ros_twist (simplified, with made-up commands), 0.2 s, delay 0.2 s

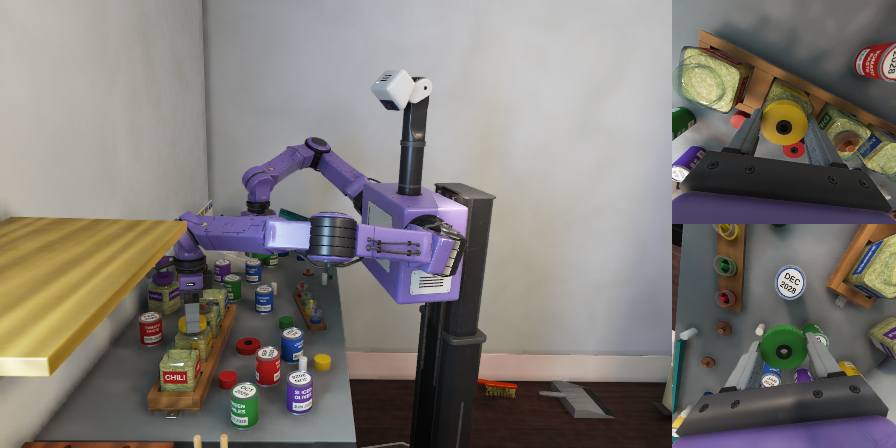R 430 -216 163, 0 0 -100, 91 42 0, 58. L 609 134 119, 0 0 -100, 6 -100 0, 58. Base. Camera 548 1180 627, -24 -94 -26, -97 24 4

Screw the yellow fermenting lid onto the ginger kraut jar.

right_twist: {linear: {x: 0.000, y: 0.000, z: 0.000}, angular: {x: 0.00, y: 0.00, z: 0.00}}
right_gripper: {position: 0.048}
left_twist: {linear: {x: -0.001, y: 0.002, z: 0.001}, angular: {x: 0.00, y: 0.01, z: -0.95}}
left_gripper: {position: 0.073}
cmd_vel: {linear: {x: 0.000, y: 0.000}, angular: {z: 0.00}}
